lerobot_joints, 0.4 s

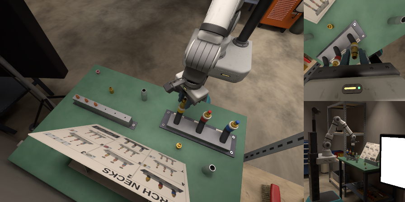R joints 6 18 122 0 40 29, 481 -45 150, 0 0 -100, -58 -81 0, 28. Torso joints 515. Base. Camera 795 -57 609, -50 -19 -84, -38 93 1
{"j1.pos": 6.2, "j2.pos": 18.0, "j3.pos": 122.4, "j4.pos": 0.2, "j5.pos": 39.7, "j6.pos": 29.5, "grip.pos": 25, "t1.pos": 515.3, "forward.pos": 0.0, "left.pos": 0.0, "turn_left.pos": 0.0}

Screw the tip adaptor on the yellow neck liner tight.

{"j1.pos": 6.1, "j2.pos": 18.2, "j3.pos": 122.2, "j4.pos": -0.4, "j5.pos": 40.0, "j6.pos": -22.6, "grip.pos": 25, "t1.pos": 515.3, "forward.pos": 0.0, "left.pos": 0.0, "turn_left.pos": 0.0}
